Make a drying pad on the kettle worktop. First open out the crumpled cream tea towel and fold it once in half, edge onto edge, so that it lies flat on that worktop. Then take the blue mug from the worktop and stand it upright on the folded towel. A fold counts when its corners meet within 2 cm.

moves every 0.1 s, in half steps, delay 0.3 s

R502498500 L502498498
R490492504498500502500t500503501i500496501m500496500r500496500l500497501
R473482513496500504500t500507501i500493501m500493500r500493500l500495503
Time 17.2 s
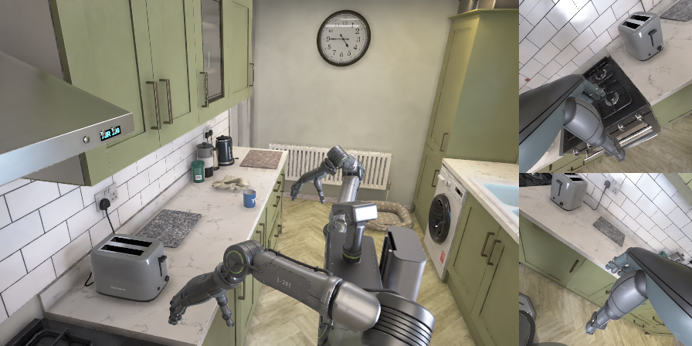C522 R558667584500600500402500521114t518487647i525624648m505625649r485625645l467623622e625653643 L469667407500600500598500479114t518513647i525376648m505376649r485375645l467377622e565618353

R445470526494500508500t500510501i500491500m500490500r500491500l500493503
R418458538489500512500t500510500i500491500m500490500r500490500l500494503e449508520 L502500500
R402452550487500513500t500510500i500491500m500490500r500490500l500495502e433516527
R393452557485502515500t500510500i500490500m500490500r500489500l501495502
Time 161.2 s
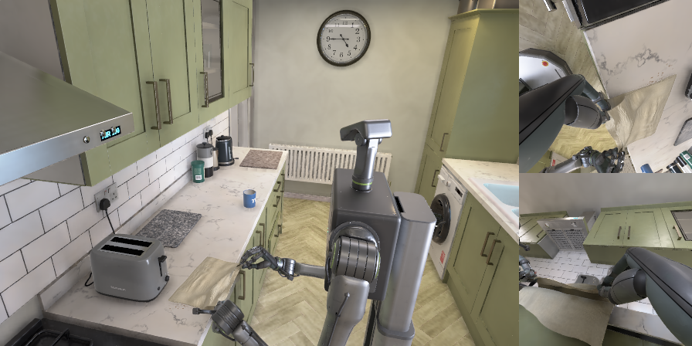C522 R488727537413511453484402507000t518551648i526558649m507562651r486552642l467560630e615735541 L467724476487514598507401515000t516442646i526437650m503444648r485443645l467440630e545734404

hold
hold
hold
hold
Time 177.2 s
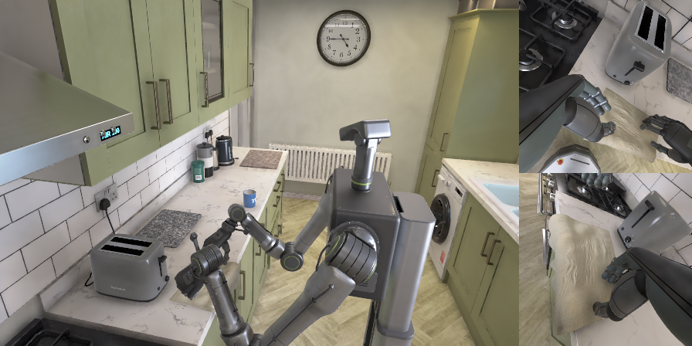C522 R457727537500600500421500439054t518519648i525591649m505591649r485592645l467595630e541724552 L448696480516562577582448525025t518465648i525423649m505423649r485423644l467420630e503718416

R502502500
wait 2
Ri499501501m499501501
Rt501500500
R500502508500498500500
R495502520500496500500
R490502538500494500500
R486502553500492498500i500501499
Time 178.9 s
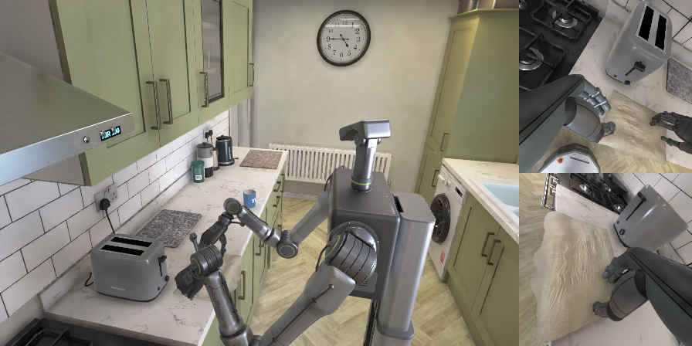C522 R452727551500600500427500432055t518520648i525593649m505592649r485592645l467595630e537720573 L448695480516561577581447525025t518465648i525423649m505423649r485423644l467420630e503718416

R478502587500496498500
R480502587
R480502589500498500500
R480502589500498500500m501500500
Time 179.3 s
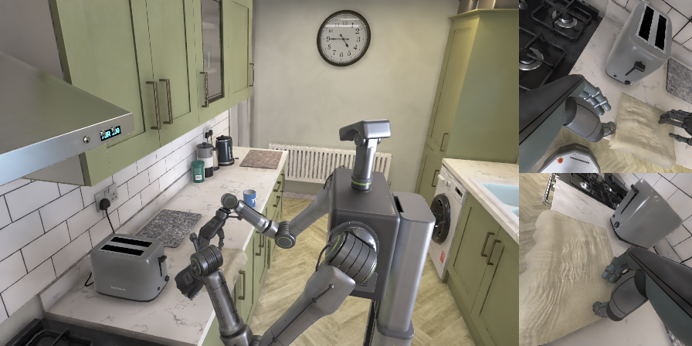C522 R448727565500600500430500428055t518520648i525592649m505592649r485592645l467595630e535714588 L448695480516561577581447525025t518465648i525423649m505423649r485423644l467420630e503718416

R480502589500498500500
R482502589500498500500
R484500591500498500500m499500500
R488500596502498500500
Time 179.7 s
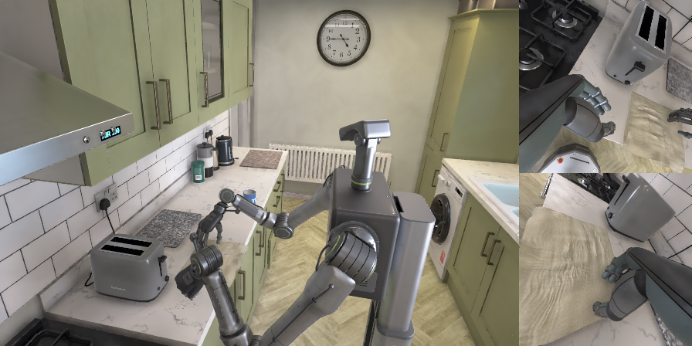C522 R444727579501600500432500427055t518520648i525592649m505592649r485592645l467595630e534708599 L448695480516561577581447525025t518465648i525423649m505423649r485423644l467420630e503718416

R491500604502498500500
R495500610
R499502616m500500501
R503500618i500499501
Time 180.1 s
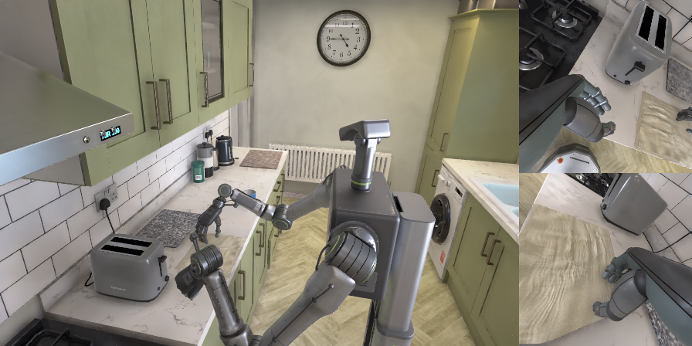C522 R442727592501600500433500426054t518520648i525592649m505592649r485592645l467595630e534702606 L448695480516561577581447525025t518465648i525423649m505423649r485423644l467420630e503718416

R507500620
R511502621
R515502621
R517502621
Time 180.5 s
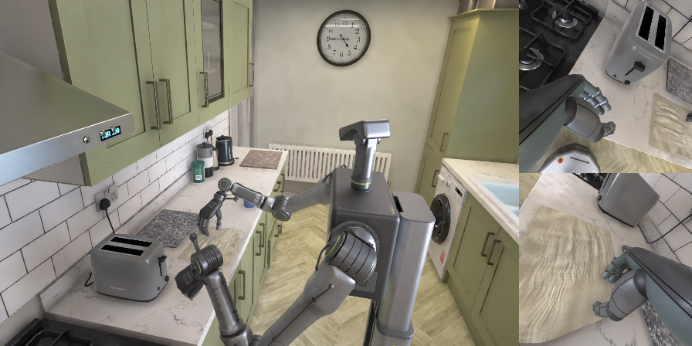C522 R441727612501600500434500425054t518520648i525592650m505592649r485592645l467595630e534692617 L448695480516561577581447525025t518465648i525423649m505423649r485423644l467420630e503718416

R521500619i501499499
R523500619
R523500613i500499499
R523500605
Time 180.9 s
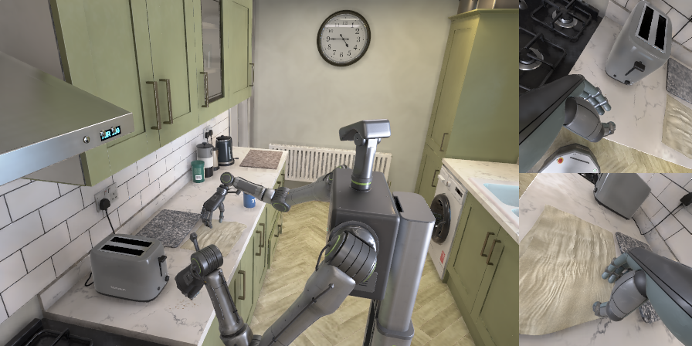C522 R442727631500600499434500425055t518520648i525592650m505592649r485592645l467595630e533683625 L448695480516561577581447525025t518465648i525423649m505423649r485423644l467420630e503718416

R520500587m500499500
R517500569
R512500543
R509500522
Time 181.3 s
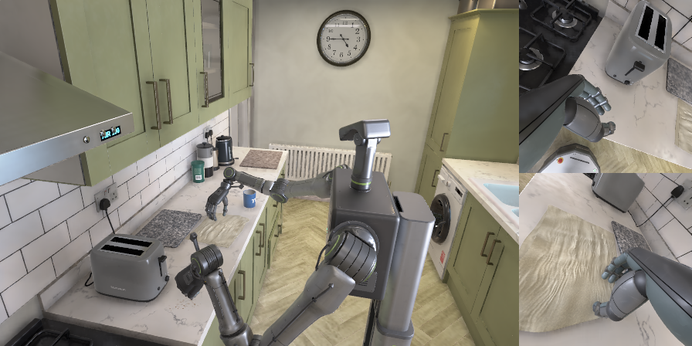C522 R445727650500600499433500425054t518520648i525591649m505592649r485592645l467595630e530673629 L448695480516561577581447525025t518465648i525423649m505423649r485423644l467420630e503718416

Rm499500500
hold
hold
hold
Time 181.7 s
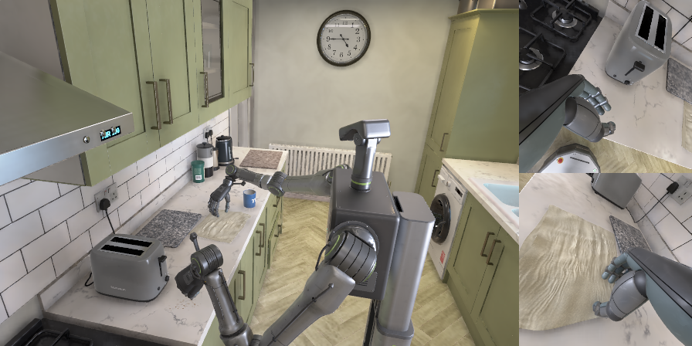C522 R447727657500600500433500425054t518520648i525591649m505591649r485592645l467595630e527668630 L448695480516561577581447525025t518465648i525423649m505423649r485423644l467420630e503718416

R504486498
R504468498500502500500t500497500i500503500m501502500r500502500l500502500
R508442502500506500500t500494500i500506500m501506500r500505500l500505500
R516418507500514500500t500491500i500509500m501509500r500508500l500508500
R527402515500524500500t500490500i500510500m500510500r500510500l501507501
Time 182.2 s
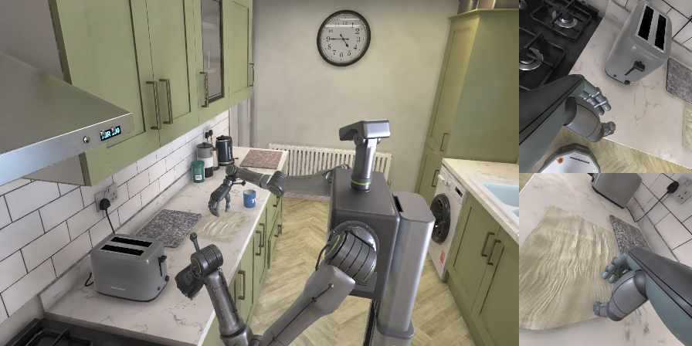C522 R447727657501600500433501425054t518520648i525591649m504592649r485593645l467595630e528668630 L448695480516561577581447525025t518465648i525423649m505423649r485423644l467420630e503718416

R537396524500534500500t500490500i500510500m500510500r500511500l500509499
R545404532500540502500t500489500i500510500m500510500r500511500l500509497
R550418538500542502500t500489500i500510500m500510500r500510500l500510496
R556436545500544502500t500489500i500511500m500511500r500510500l500509496
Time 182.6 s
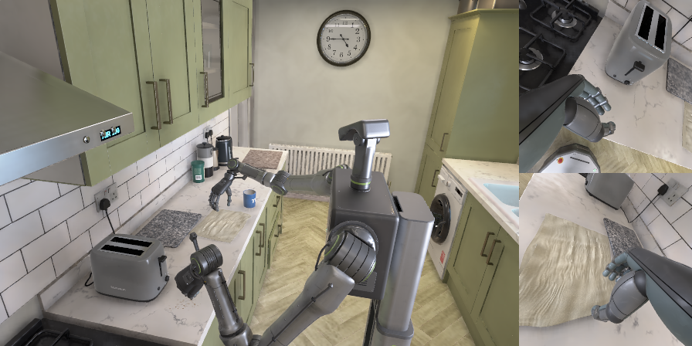C522 R449714659501600500427501432076t518509648i525602649m505603649r485603645l467605630e537668636 L448695480516561577581447525025t518465648i525423649m505423649r485423644l467420630e503718415

R558452549498544500500t500491500i500509500m500509500r500508499
R560466553498544500500l499506497
R562472557500544500500
R563476559500544500500r500501500
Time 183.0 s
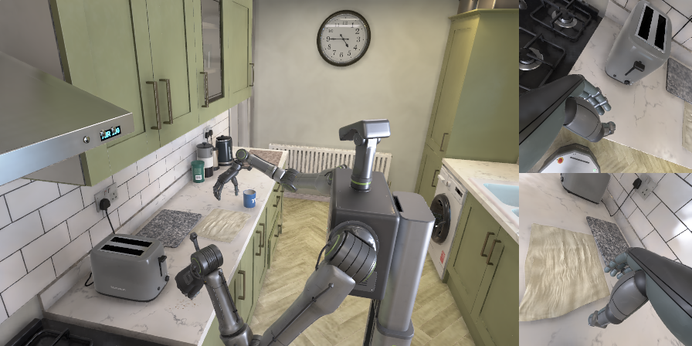C522 R456702665500600501414501448101t518496648i525615649m505615649r485615645l468614627e548667643 L448695480516561577581447525025t518465648i525423649m505423649r485423644l467420630e503718415

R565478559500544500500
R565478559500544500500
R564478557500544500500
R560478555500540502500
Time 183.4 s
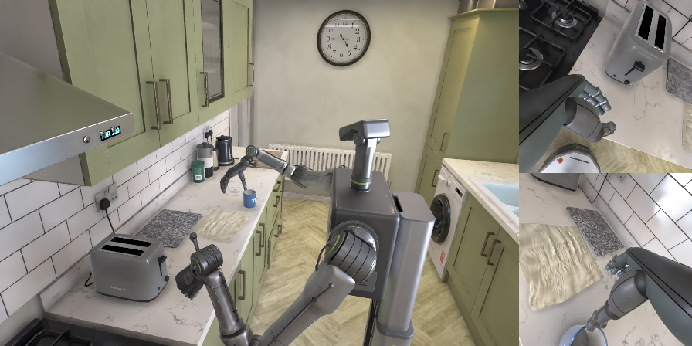C522 R467697676501600500403501475111t518491648i525620649m505620649r485620644l467617625e565664650 L448695480516561577581447525025t518465648i525423649m505423649r485423644l467420630e503718415

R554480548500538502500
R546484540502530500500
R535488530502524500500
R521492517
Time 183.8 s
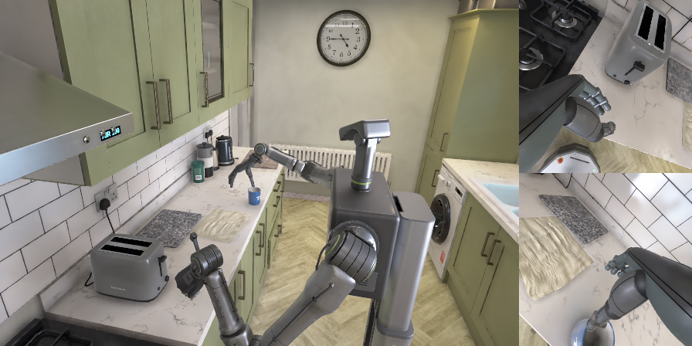C522 R477694686500600500400500499111t518491648i525620649m505620649r485621644l467617625e578659654 L448695480516561577581447525025t518465648i525423649m505423649r485423644l467420630e503718415

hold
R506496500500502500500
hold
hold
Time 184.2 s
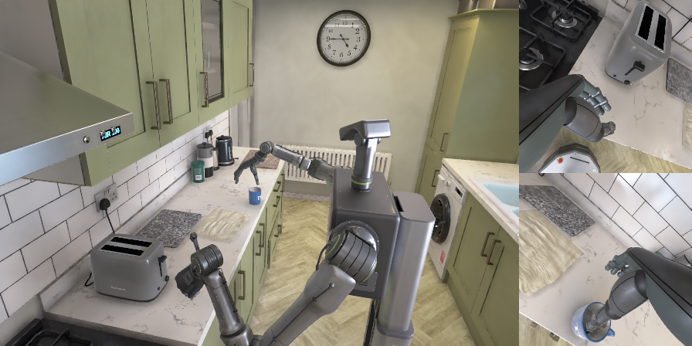C522 R482693691500600500401500512111t518491648i525620649m505620649r485621644l467617625e583656656 L448695480516561577581447525025t518465648i525423649m505423649r485423644l467420630e503718415

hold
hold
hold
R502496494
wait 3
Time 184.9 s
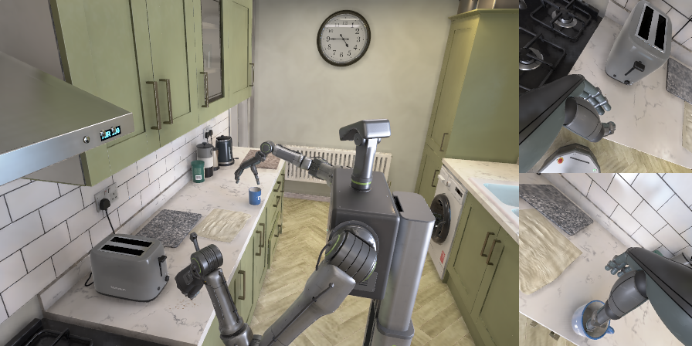C522 R483693691500600500401500512111t518491648i525620649m505620649r485621644l467617625e584656656 L448695480516561577581447525025t518465648i525423649m505423649r485423644l467420630e503718415

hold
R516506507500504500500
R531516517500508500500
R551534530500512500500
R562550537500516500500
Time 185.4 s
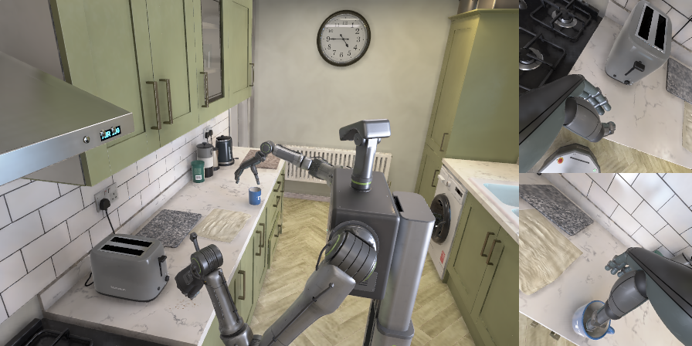C522 R483693691500600500401500512111t518491648i525620649m505620649r485621644l467617625e584656656 L448695480516561577581447525025t518465648i525423649m505423649r485423644l467420630e503718415

R553558530
R535560520
R516558509
R506558500
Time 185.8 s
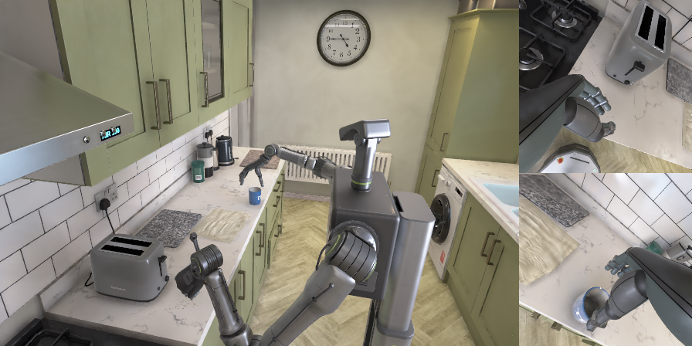C522 R490699696500600500402500519111t518491648i525620649m505620649r485621644l467617625e590655656 L448695480516561577581447525025t518465648i525423649m505423649r485423644l467420630e503718415

R504556498
R504550498
R504542498
R502530498
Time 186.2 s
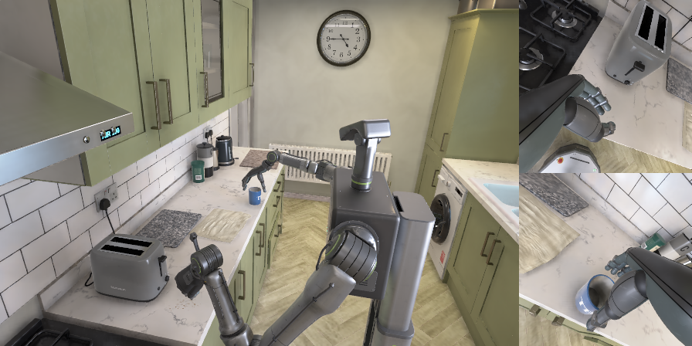C522 R493710698500600500402500521111t518491648i525620649m505620649r485621644l467617625e593661655 L448696480516561577581447525025t518465648i525423649m505423649r485423644l467420630e503717415

R502518496
hold
hold
hold
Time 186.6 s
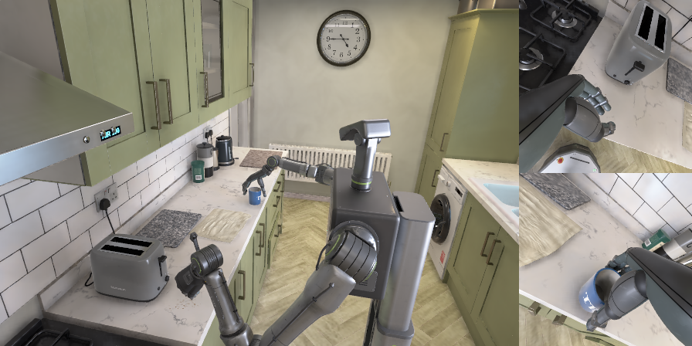C522 R493717698500600500402500521111t518491648i525620649m505620649r485621644l467617625e593665653 L448695480516561577581447525025t518465648i525423649m505423649r485423644l467420630e502717415

R502496498
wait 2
Rt500502500i500497500m500498500r500497500l500497501
Rt500505500i500494500m500495500r500494500l500495502
Ri500494500m500495500r500494500l500495502
Rt500504500i500494500m500495500r500494500l499496502
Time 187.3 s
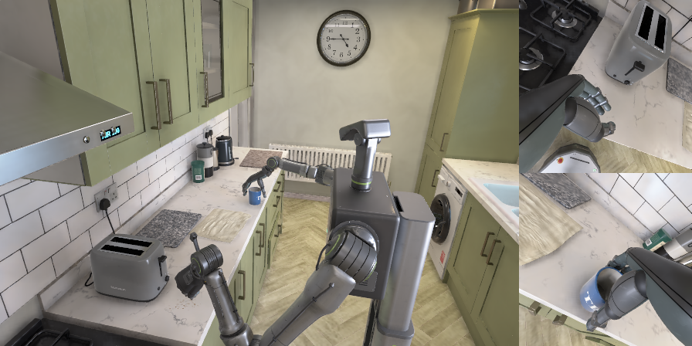C522 R493717698500600500402500521111t518491648i525620649m505620649r485621644l467617625e593665653 L448695480516561577581447525025t518465648i525423649m505423649r485423644l467420630e503718415

Rt500504500i500494500m500495500r500494500l499495501
Rt500504500i500494500m500495500r500494500l499495500
Rt500504500i500494500m500495500r500494500l500496500
Rt500504500i500494500m500495500r500494500l500496500
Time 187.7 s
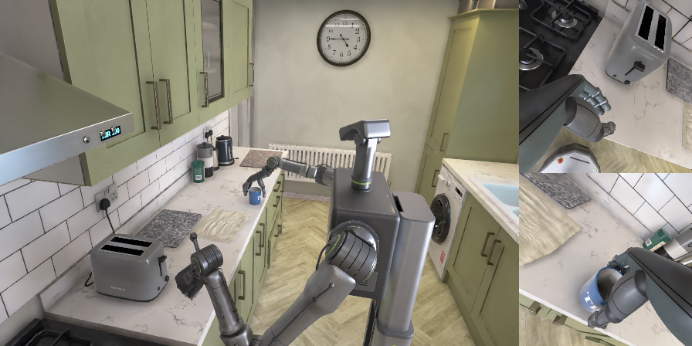C522 R493717698500600500402500521097t518497648i525611649m505613649r485612644l468607630e593665653 L448695480516561577581447525025t518465648i525423649m505423649r485423644l467420630e503718415

Rt500504500i500494500m500495500r500494500l500495500
Rt500504500i500494500m500495500r500495500l500495500
Rt500504500i500494500m500495500r500495500l500496500
Rt500504500i500499500m500495500r500495500l500495500
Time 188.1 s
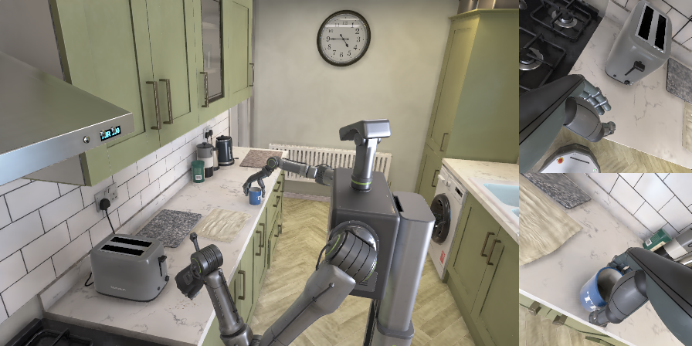C522 R493717698500600500402500521086t518502648i525604649m505607649r485605644l467601630e593665653 L448695480516561577581447525025t518465648i525423649m505423649r485423644l467420630e503718415

Rt500504500i500501500m500495500r500495500l500495500
Rt500499500m500495500r500495500l500495500
Rm500495500r500495500l500495500
Rt500510500i500494500m500498500r500499500l500505500
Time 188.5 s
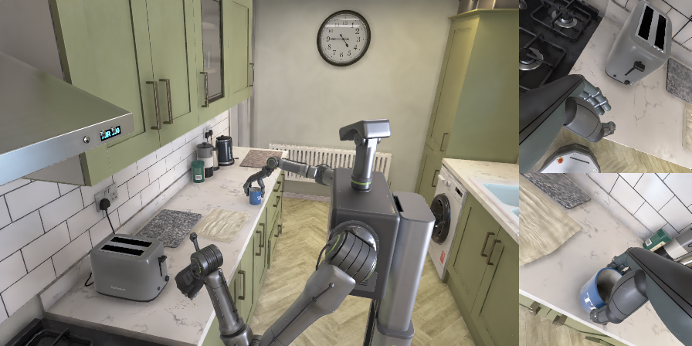C522 R493717698500600500402500521076t518507648i525599649m505601649r485598644l467594630e593665653 L448695480516561577581447525025t518465648i525423649m505423649r485423644l467420630e503718415

Rt501522499i500489500m500496499l500507500
Rt501530497i499486499m500494499
Rt501527497i499486499m500492498
Rt502528496i499483498m500489498r500498500l500499500
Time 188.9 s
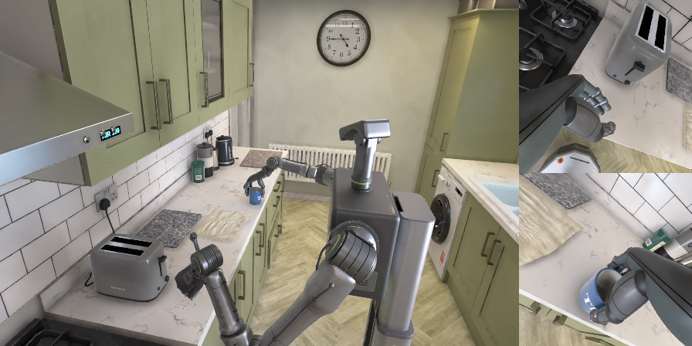C522 R493717698500600500402500521074t518507648i525599649m505597649r485593644l467590630e593665653 L448695480516561577581447525025t518465648i525423649m505423649r485423644l467420630e503718415

Rt502527497l500498500
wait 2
R502482498
R504466500500502500500
R506446508500506500500
R509436520500510500500
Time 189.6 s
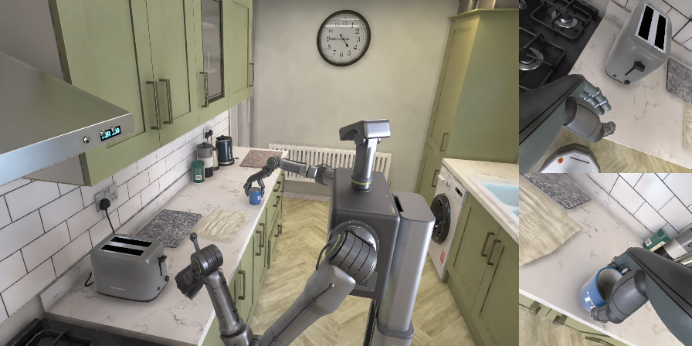C522 R493717698500600500402500521070t518510648i525598649m505598649r485592644l467594630e593665653 L448695480516561577581447525025t518465648i525423649m505423649r485423644l467420630e503718415

R512444539502524500500
R513462559502536500500
R513482571500544500500
R513490579500548500500
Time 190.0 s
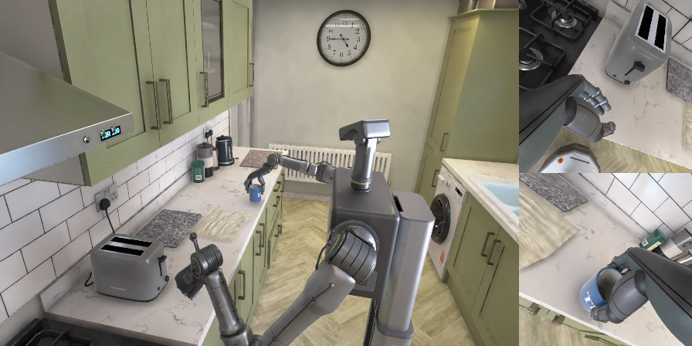C522 R494710700500600500403500524070t518510648i525598649m505598649r485592644l467594630e593659655 L448695480516561577581447525025t518465648i525423649m505423649r485423644l467420630e502717415

R513494579502550500500
R514494581502550500500
R515494579502550500500
R515494579502550500500
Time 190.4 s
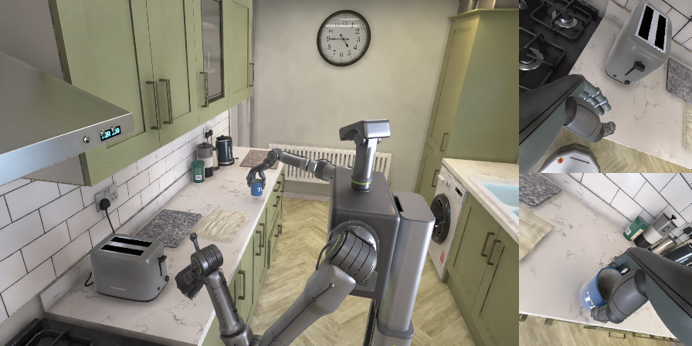C522 R495707711500600499410501544070t518510648i525598649m505598649r485592644l467594630e591658655 L448695480516561577581447525025t518465648i525423649m505423649r485423644l467420630e503718415

R515496579502550500500
R514496581502550500500
R513500577502548500500
R511508567502542498500
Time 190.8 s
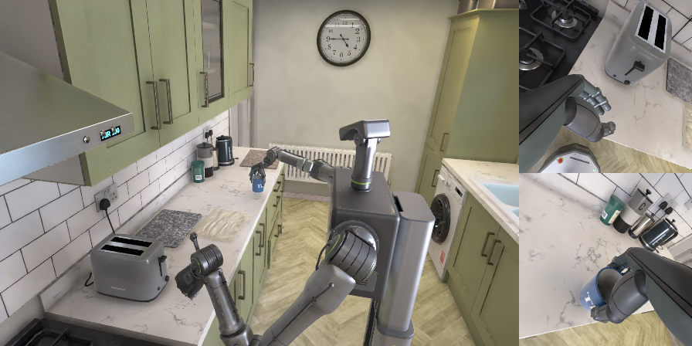C522 R498707724500600499426501568070t518510648i525598649m505598649r485592644l467594630e584659655 L448695480516561577581447525025t518465648i525423649m505423649r485423644l467420630e503717415

R508522546504530498500
R507534526
R506536510
R504528504
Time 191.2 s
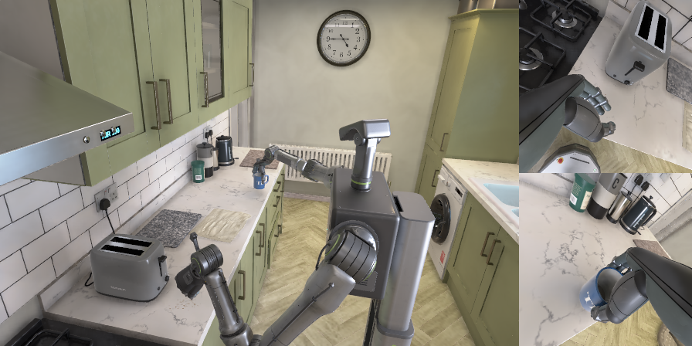C522 R499708738500600499447501585070t518510648i525598649m505598649r485592644l467594630e573658654 L448695480516561577581447525025t518465648i525423649m505423649r485423644l467420630e503718415

R502514498
R502504496
hold
Rt501527496
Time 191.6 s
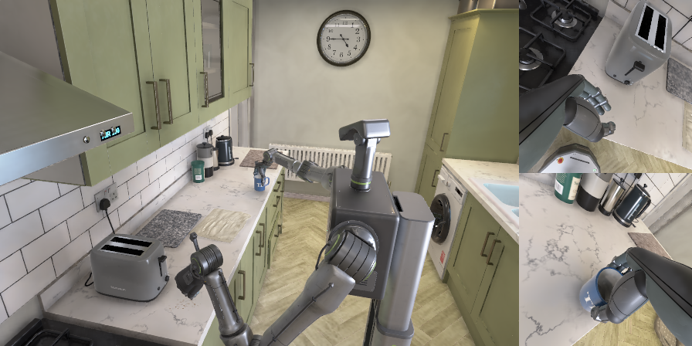C522 R500714742500600500453500588070t518510648i525598649m505598649r485592644l467594630e568659652 L448695480516561577581447525025t518465648i525423649m505423649r485423644l467420630e503718415

hold
hold
hold
hold
hold
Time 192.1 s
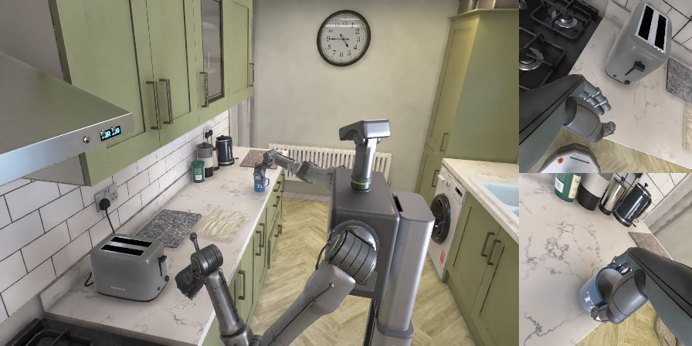C522 R500715742500600500453500588070t518510648i525598649m505598649r485592644l467594630e567660652 L448695480516561577581447525025t518465648i525423649m505423649r485423644l467420630e503718415

R502492494
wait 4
R504496496
R504500496
R504504496
R502506496
R502506496
